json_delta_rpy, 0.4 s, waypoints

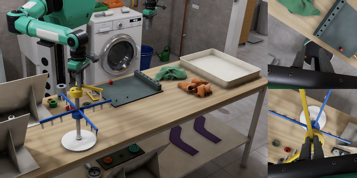R 633 -635 328, 2 0 -100, 14 -99 0, 7. L 548 187 358, 0 0 -100, -1 -100 0, 31. Base. Camera 1459 -1650 1017, -42 77 -48, 87 50 4

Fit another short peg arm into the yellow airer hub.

{"right": {"position": {"x": 0.0, "y": 0.0, "z": -10.0}, "rotation": {"roll": 0.3, "pitch": 0.0, "yaw": -1.1}, "grip": 0.00}, "left": {"position": {"x": 0.1, "y": 0.2, "z": -0.3}}}
